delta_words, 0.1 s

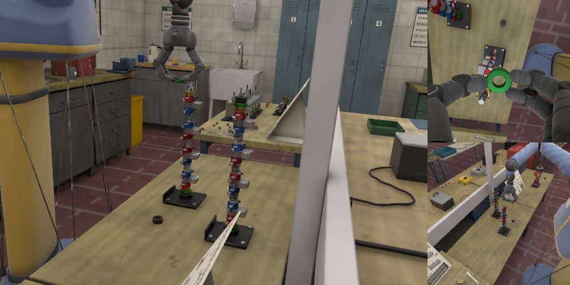R -107 160 1264, 0 100 0, -98 0 18, 28, tips 0 -27 159, 15 25 160, -15 21 160. Base. Camera 602, 2 28 96, 100 -6 0

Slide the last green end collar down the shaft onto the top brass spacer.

R right 7 up 5 away 7 tipaway 0 close 15t500504498i500493497m500497499 B500500500
